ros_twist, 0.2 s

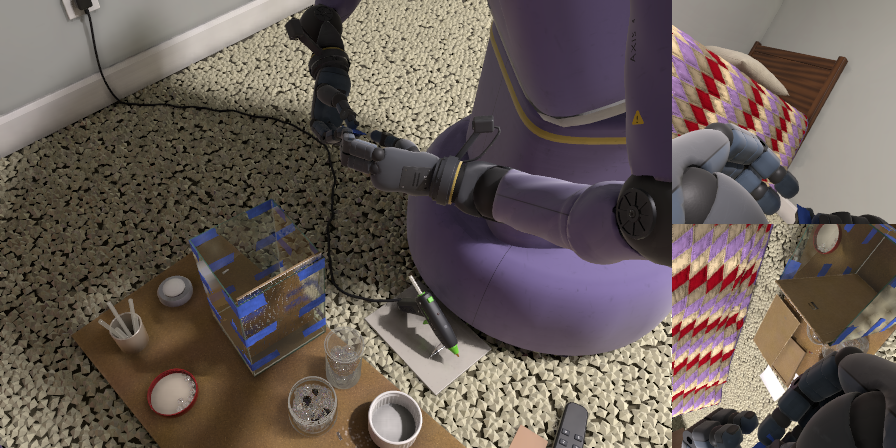R 427 130 437, -50 85 17, 36 38 -85, 0, tips 17 34 106, 26 46 107, 7 46 107. L 406 161 439, 52 -83 -21, -85 -47 -25, 36, tips 17 -15 106, 26 -67 106, 7 -67 106. Camera 457 747 942, -1 -65 -76, -100 2 0

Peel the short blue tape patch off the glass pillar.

right_twist: {linear: {x: 0.000, y: 0.000, z: 0.000}, angular: {x: 0.00, y: 0.00, z: 0.00}}
right_gripper: {position: 0.000}
right_thumb: {thumb_x: 0.000, thumb_y: 0.000, thumb_z: 0.000}
right_index: {index_x: 0.000, index_y: 0.000, index_z: 0.000}
right_middle: {middle_x: 0.000, middle_y: 0.000, middle_z: 0.000}
left_twist: {linear: {x: 0.014, y: -0.022, z: -0.004}, angular: {x: 0.00, y: 0.00, z: 0.00}}
left_gripper: {position: 0.031}
left_thumb: {thumb_x: 0.000, thumb_y: -0.007, thumb_z: -0.002}
left_index: {index_x: 0.000, index_y: 0.006, index_z: -0.002}
left_middle: {middle_x: 0.000, middle_y: 0.006, middle_z: -0.002}
